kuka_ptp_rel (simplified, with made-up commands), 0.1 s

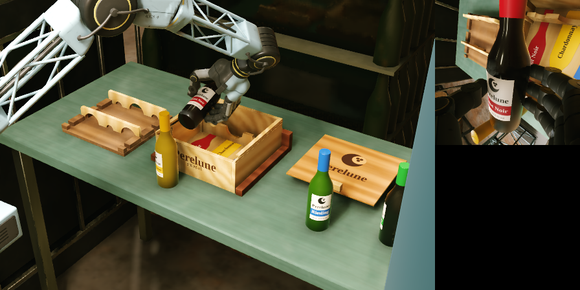R joints 33 49 6 73 34 77 43, 798 -214 1104, 8 65 -75, 14 -75 -64, 56, tips 0 -41 175, 30 39 178, 0 39 178, -30 38 178. Torso joints 585. Base. Camera -516 -1005 1943, 73 42 -54, 49 -87 0

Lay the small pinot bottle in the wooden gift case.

PTP_REL {A1 -2.02, A2 2.11, A3 -0.81, A4 -2.92, A5 -0.98, A6 1.90, A7 4.18}
GRIP(41.2)
